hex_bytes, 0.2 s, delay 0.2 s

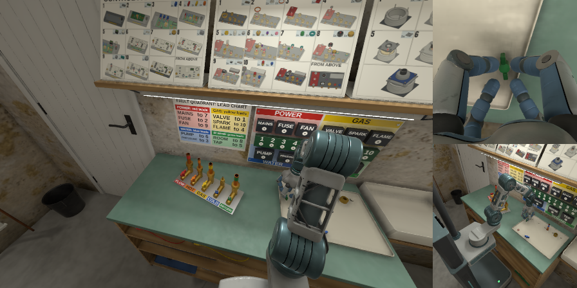R 367 687 479, 0 100 0, -68 0 73, 30, tips 0 -24 157, 24 0 157, 0 24 157, -24 0 157. Base. Camera 735, 0 61 79, 100 0 0

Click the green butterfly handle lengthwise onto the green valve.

7FE80080F800800800E0980080E8007F18007FF8007F07FF81B8007FF800800800
